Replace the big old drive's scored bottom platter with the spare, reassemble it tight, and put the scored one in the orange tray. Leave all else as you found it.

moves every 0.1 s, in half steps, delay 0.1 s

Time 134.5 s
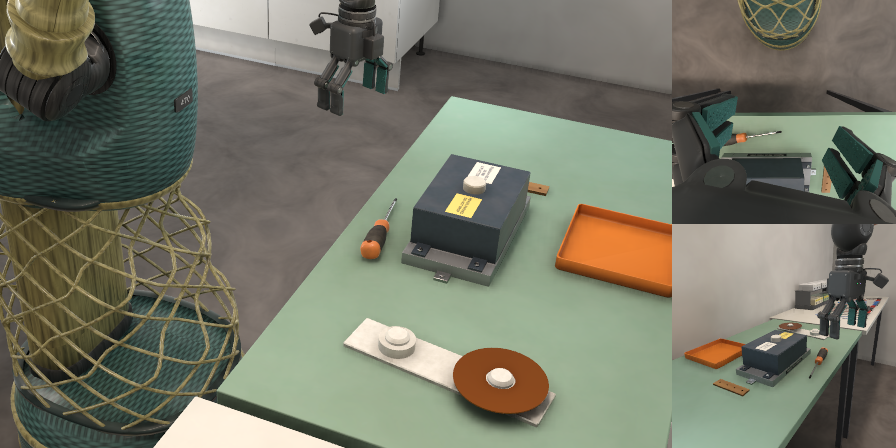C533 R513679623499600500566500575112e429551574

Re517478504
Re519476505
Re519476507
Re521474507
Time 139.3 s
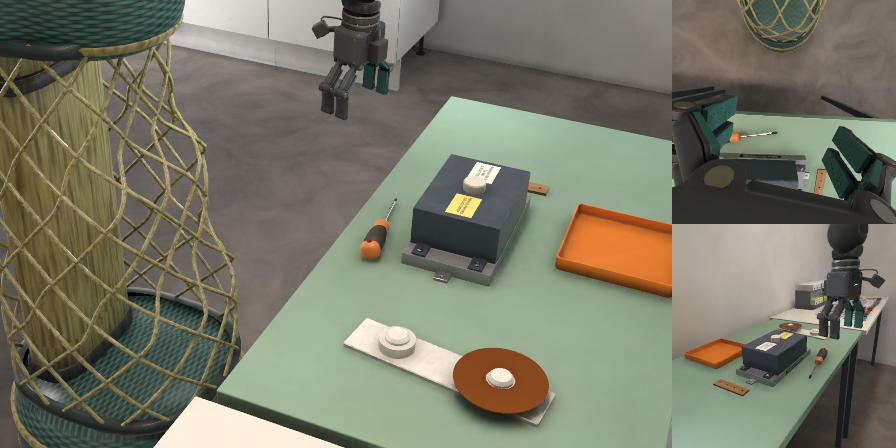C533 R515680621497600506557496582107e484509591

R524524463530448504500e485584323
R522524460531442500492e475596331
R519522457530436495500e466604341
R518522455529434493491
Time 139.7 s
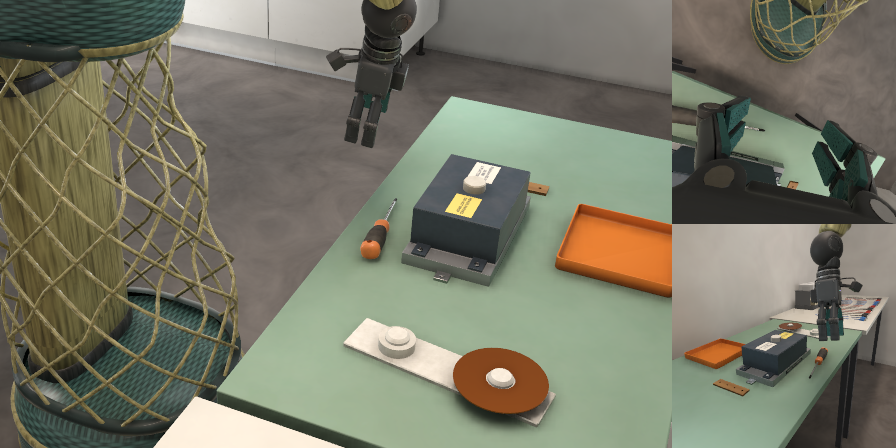C533 R520685613489596526520477595090e481526555

R517522449525430490500
R514524444523422483490
R511524441518416478500
R507526434513410472487e462572439
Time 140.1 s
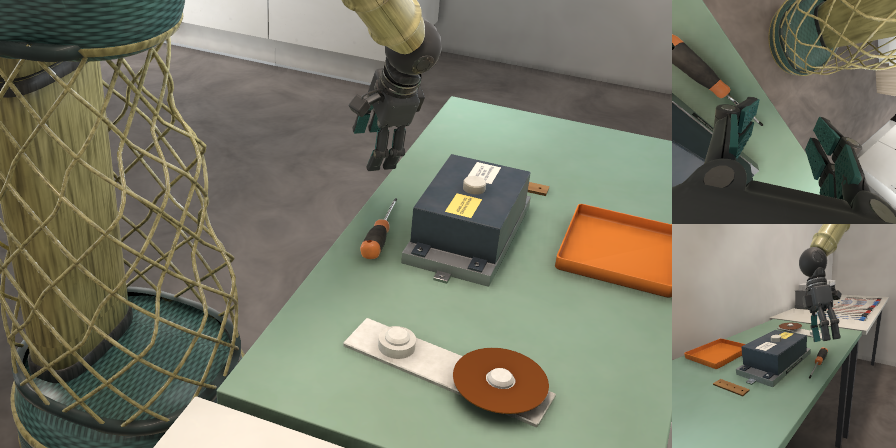C533 R523691601480592534464461585072e471550527

R503530424504406468500e470548457
R499538415493404463500e481516479
R499542421478424464500e499484504
R498544434470454465500
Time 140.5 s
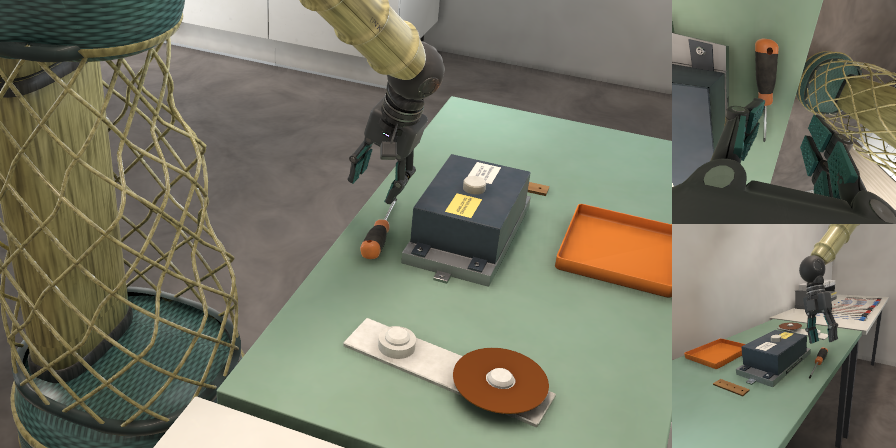C533 R523698583483596521411476540059e464561517

R501536455472480472500
R500524475478494480500
R501512488486500488500
hold
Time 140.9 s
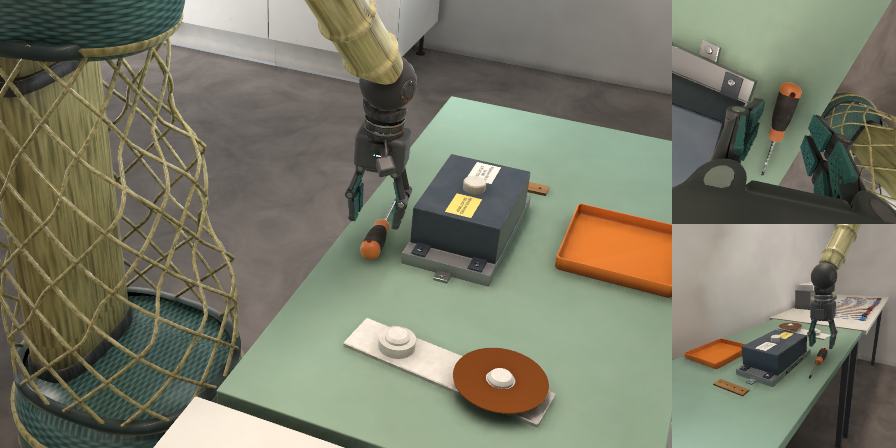C533 R523706574499600501404499528060e468553523

hold
hold
R500500502e496506493
Re482526473
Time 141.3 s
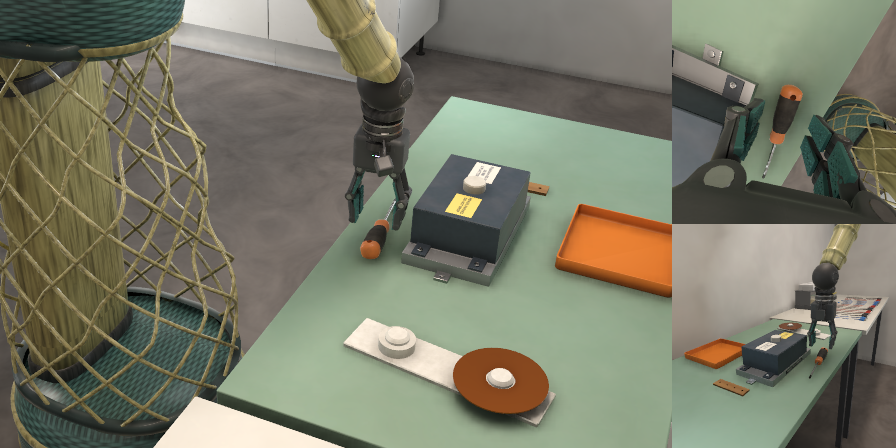C533 R523706574500600500404500529059e469552525

Re470546457
Re463554451
Re462558453
Re462560455
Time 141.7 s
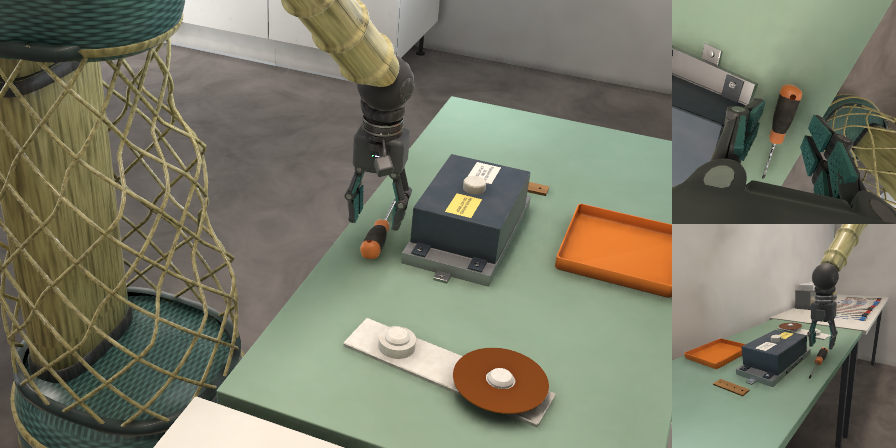C533 R523706574500600500404500529059e464560517

Re463560460
Re464560464
Re467560469
Re464564470
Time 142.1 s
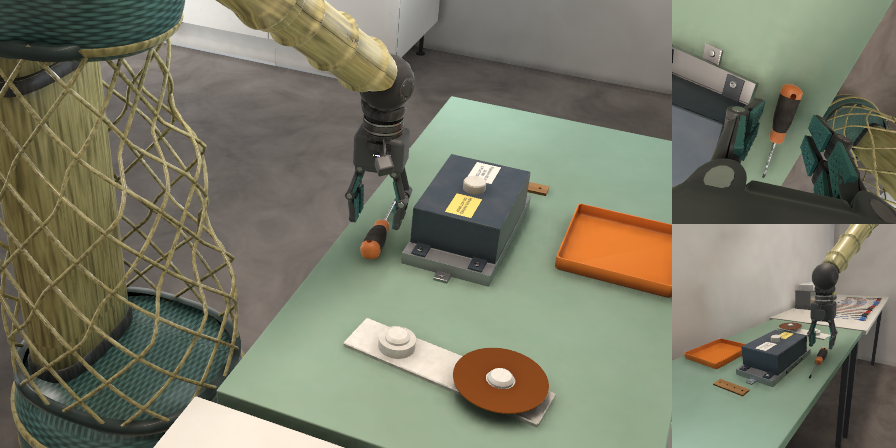C533 R523706574500600500404500529059e456573508

R500500500e467562475
Re469560478
hold
hold
